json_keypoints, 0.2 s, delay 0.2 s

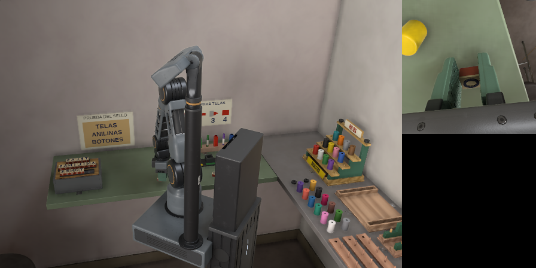R 274 -181 40, -1 0 -100, -41 91 1, 23. Base. Camera -564 1139 1095, 39 -79 -47, -89 -45 3
{"arm": {"points": [275.1, -181.8, 160.5, 283.0, -200.9, 40.3, 265.2, -161.6, 40.6]}, "base": [0.0, 0.0, 0.000]}

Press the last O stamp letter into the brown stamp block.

{"arm": {"points": [375.9, -127.3, 197.7, 380.2, -134.8, 77.6, 370.2, -117.4, 77.8]}}
